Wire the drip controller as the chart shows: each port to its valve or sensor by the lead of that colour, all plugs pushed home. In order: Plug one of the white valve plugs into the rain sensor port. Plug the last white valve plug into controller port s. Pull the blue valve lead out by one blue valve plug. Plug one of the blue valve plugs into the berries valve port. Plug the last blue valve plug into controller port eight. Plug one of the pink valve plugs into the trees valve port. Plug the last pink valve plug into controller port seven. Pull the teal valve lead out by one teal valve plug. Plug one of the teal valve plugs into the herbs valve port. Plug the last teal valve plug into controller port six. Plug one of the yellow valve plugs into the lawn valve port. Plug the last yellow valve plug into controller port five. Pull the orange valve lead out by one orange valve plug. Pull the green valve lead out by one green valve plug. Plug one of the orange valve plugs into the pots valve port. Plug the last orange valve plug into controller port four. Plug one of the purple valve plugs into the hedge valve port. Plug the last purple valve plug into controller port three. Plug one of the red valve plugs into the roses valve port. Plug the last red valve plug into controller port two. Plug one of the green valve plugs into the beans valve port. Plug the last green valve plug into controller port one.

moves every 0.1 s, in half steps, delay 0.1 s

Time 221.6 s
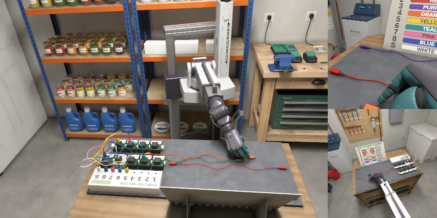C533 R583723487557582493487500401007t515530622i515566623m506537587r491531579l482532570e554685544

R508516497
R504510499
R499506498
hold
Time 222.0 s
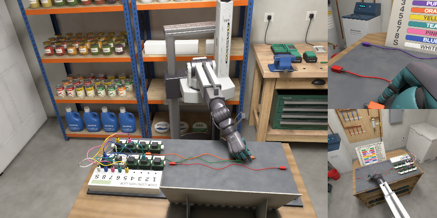C533 R585726487557582493487500401007t515530622i515566623m506537587r491531579l482532570e555687543

R499502498
hold
Rt499501500i500498500
Rt499505500i501495499
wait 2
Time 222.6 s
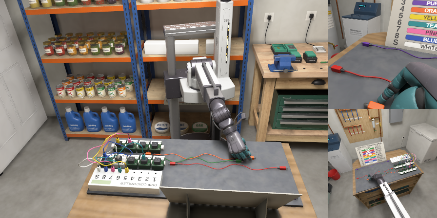C533 R584726487557582493487500401004t516530622i516562622m506537587r491531579l482532570e555687543

Rt499506500i499502501
Ri499504501
Rt499506500i499503501
Rt499507499i500498500
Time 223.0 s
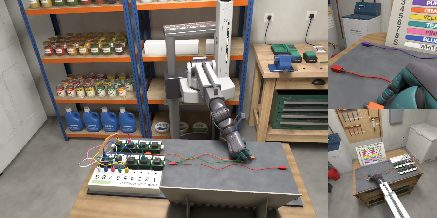C533 R585726487557582493487500401002t516533623i515564622m506537587r491531579l482532570e555687543

Rt499508499i501496499
Rt499508499i501495499
Rt499502499i500501500
Rt500515493i502488497m500499498r500499497l501500499
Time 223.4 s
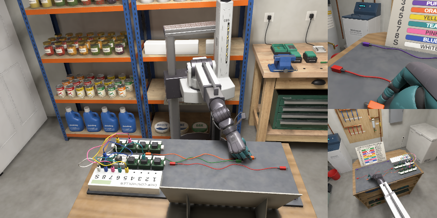C533 R585726487557582493487500401000t517536624i516562622m506537587r491531579l482532570e555687543

Rt502528485i504474491m500498496r500499496l501499496
Rt504535479i507464484r500499496l502499496
Rt502527486i504471489m500498496r500499496l502500496
Rt501518492i502480494m501498496r500499496l502500496
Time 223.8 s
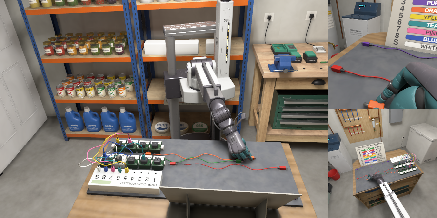C533 R585727487557582493487500401000t517540622i517561622m506535584r492530575l483531567e555687543

Rt501515493i502484495m501498496r500499496l501499496
Rt501517492i502482494m501499496r500499496l501499496
Rt502521490i503479493m500499496r500499496l501499496
Rt502519491i503482494m500499496r500499496
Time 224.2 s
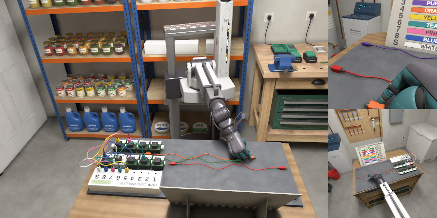C533 R585727487557582493487500401000t517539622i516561622m507534580r492529571l484530562e555687543

R500494500t501516493i501484495m500499496r500499496l500500497
R502478499m500499496r500499496
R506452498500502500500m500499496r500500496
R512424498500504500500t502516493m500499496l500501499
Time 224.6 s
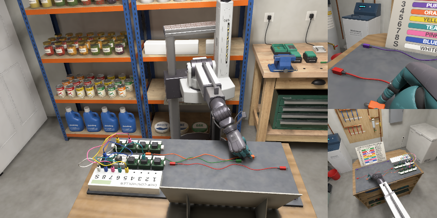C533 R585723487557582493487500401000t516539622i516561622m507533575r492528567l483530558e555686543

R523410498500506500500t503517493i503482495m500500496r500500497
R537408497502506499500t503521491i504478493r500500497
R553420494502508499500t504524488i505475491m500500497
R571438489500508500500t504529485i504473489r500501498
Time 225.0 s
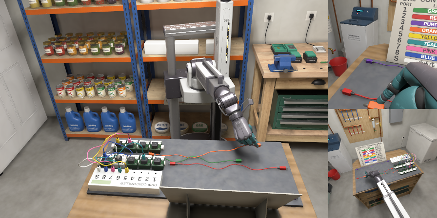C533 R591705486556582491483501402000t516538622i518560622m507532571r492528565l483531556e561671544

R586458486497508499500t505532482i505470487m500500499
R596480483499508498500t506535479i507467484
R592494471499510498500
R577502449500510500500
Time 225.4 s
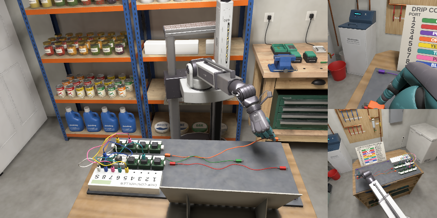C533 R610698483555582487476501403000t517538622i516560622m507532570r492529564l483531556e577663542

R546506428500508500500t505534480
R507508414499508498500
R476516409499508498500
R462528412500510500500
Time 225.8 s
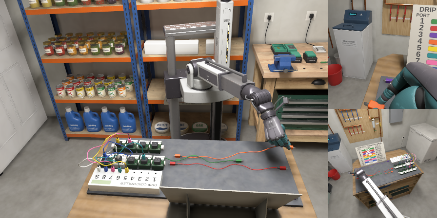C533 R617699468555582484470501405000t517539622i516560622m507532570r492529564l483531556e588663530

R461548427498510501500
R471574455498508501500
R480590480
R489592493
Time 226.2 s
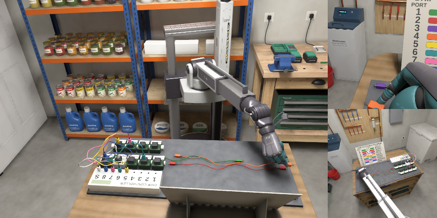C533 R612711455553582481465501406000t517539622i516560622m507532570r492529564l483531556e586671517

R493578498
R496556499
R498532501t503528485i505473489
R498514501t502520491i503481494m500500499r499500498l501500499
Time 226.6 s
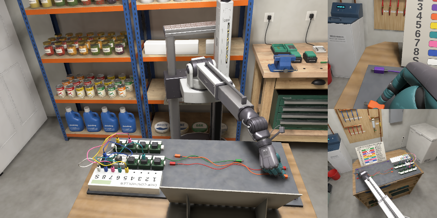C533 R611726455553582480465500406000t517539622i516560622m507532570r492529564l483531556e585685516

Rt501516494i502486496
Rl501500500
Rt501517493r500500499
Rt501510496i501492498l500500501
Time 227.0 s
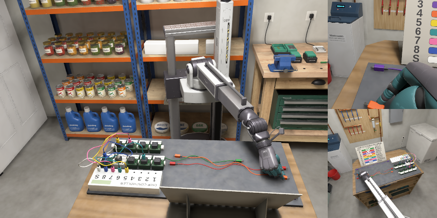C533 R611726455553582480465500406000t517537623i516560622m507532569r492529563l483531555e585687516

Rt500501500i500499500r500501500l500500501
Rt500499500i500501500r499500500l500500499
Rr499500500l501500500
Rt500500499i500501500r500500499
Rt500499499i500501500
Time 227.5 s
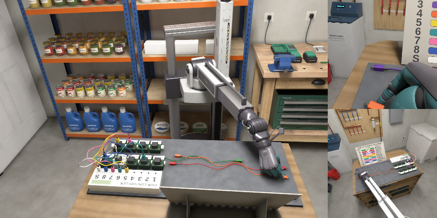C533 R611726455553582480465500406000t517535623i516561622m507532569r492529564l483531555e585687516

Rt500496499i499504500
Rt499491500i499508501m500501508r500500506l500500502
Rt499494500i499506501m500501506l499500507
Rt499497500i500502500m500502511l499501512
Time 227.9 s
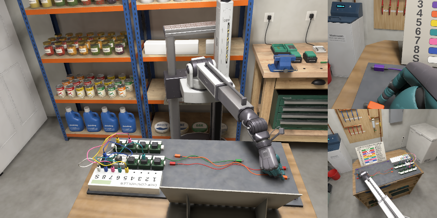C533 R611726455553582480465500406002t517532622i515565622m507532571r492529564l483531556e585687516

Rt499500500i500498500m500501505r499502509l499501509
Rm500500507
Rm499501505r499502505l500501502
Rm499501505r500501503l500501505
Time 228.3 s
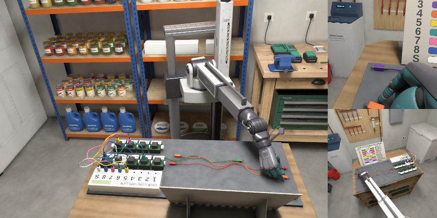C533 R611726455553582480465500406007t516528622i515567623m507534580r492530575l482532566e585687516

Rt499501500m499503504
R499492498m500501502
R499476498500498500500m500501502
R492454503500496500500
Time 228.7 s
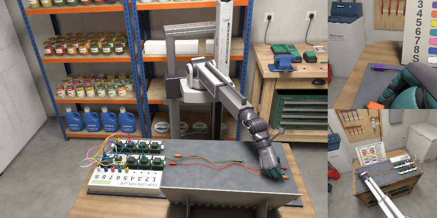C533 R611726455553582480465500406007t515529622i515566623m506536586r491531578l482532570e585686516

R480430509500494500500
R463424520500492500500
R439436532499490498500
R421458541499490498500
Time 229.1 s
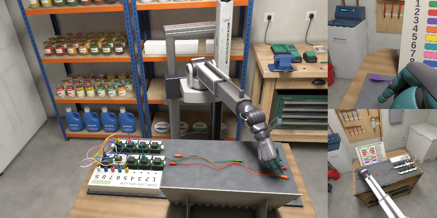C533 R607713457554582482468500405007t515529622i515566623m506536587r492531578l482532571e580676518

R413476546502492499500
R411486547502492499500
R411494549500492500500
R411500549500492500500
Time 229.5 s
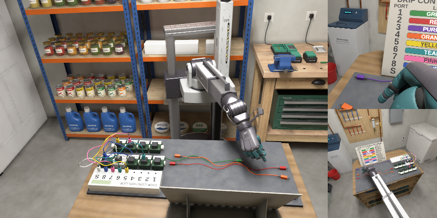C533 R590707466555582486474500403007t515529622i515566623m506536587r492531578l482532571e563670526

R409504550502490499500
R411512549502490499500
R416522549500492500500
R435538543501492502500
